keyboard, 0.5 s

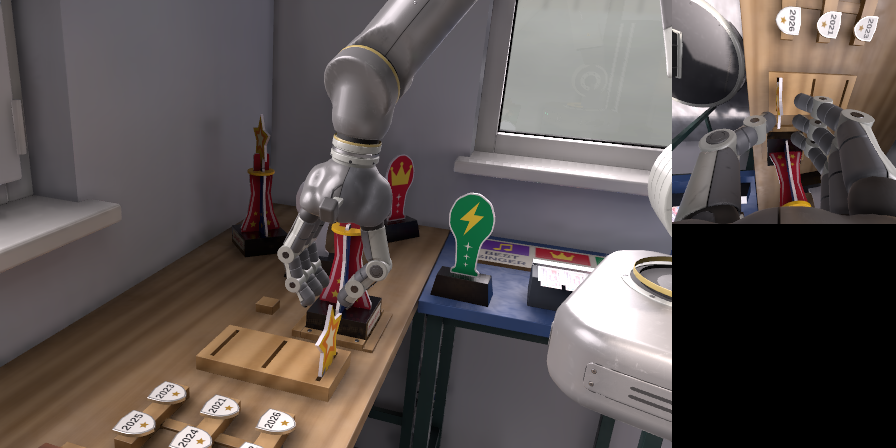R 12 329 716, -11 99 4, -94 -11 31, 22, tips 0 -23 176, 30 22 178, 0 22 178, -30 22 178. Camera 473, 2 32 95, 100 -5 0

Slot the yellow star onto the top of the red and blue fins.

> f51 x14 thumb 0 8 0 index 0 -7 0 middle 0 -7 0 ring 0 -9 -1
